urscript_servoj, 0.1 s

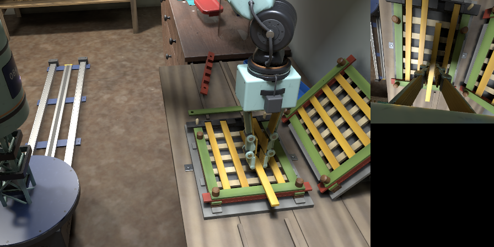R joints 30 58 79 -6 40 -116, 828 -498 53, 0 -8 -100, 100 0 0, 17. Torso joints 165. Camera 563 -1142 706, 10 77 -63, 99 -13 -1
servoj([0.5323, 1.0141, 1.3842, -0.1080, 0.7060, -2.0211])
rq_move(231)
set_torso([0.165])

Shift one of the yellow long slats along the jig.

servoj([0.5315, 1.0142, 1.3845, -0.1105, 0.7060, -2.0185])
rq_move(216)
